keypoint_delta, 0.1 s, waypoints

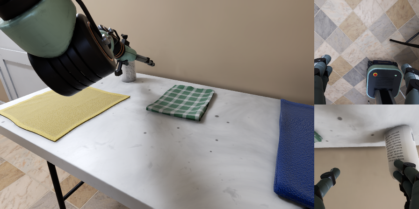R -79 226 797, 37 50 78, -90 0 43, 101, tips 0 -60 146, 12 59 147, -12 59 147. L -824 287 530, 0 100 0, 97 0 25, 126, tips 0 75 145, 12 -74 147, -12 -74 147. Camera 1078, -1 47 88, 100 2 0

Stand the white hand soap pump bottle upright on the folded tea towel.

R484500496504501498496500503t500500500i500500500m500501500 L500499500501501500501501500
